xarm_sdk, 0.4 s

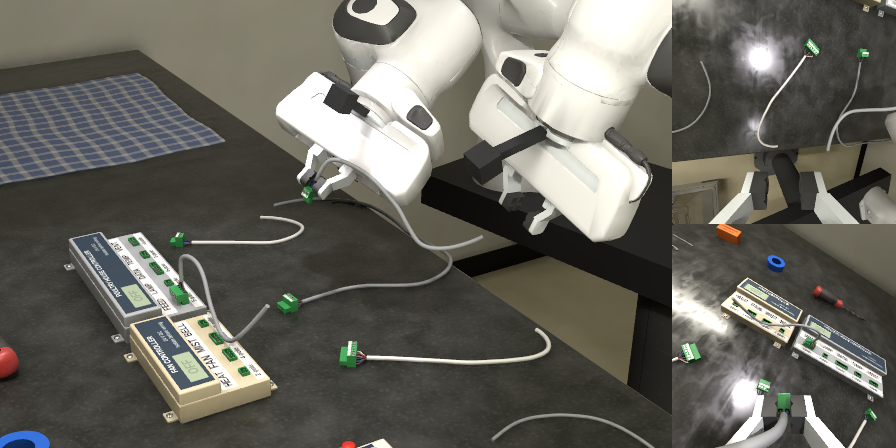R 759 -72 156, 84 -2 -54, 19 -92 34, 9. L 708 195 193, 12 -34 -93, -11 -94 32, 23. Camera 1434 773 598, -58 -70 -42, -76 65 -2
right.set_servo_cartesian([758.8, -71.7, 155.5, 148.1, -50.4, 37.3])
right.set_gripper_position(99)
left.set_servo_cartesian([708.1, 194.7, 192.7, 161.0, -8.8, -3.8])
left.set_gripper_position(246)

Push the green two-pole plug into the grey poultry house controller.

right.set_servo_cartesian([805.5, -151.2, 104.2, 173.2, -48.2, -0.6])
right.set_gripper_position(2)
left.set_servo_cartesian([701.5, 218.3, 180.8, 178.3, -21.3, -14.1])
